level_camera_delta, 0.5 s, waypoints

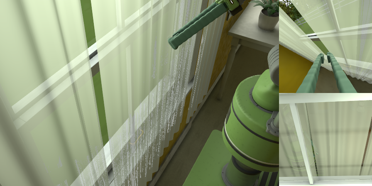R 120 507 768, -77 61 -17, 6 34 94, 14. Camera 1929, 0 70 71, 100 0 0

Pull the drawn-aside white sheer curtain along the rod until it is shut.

R504501499500501500515
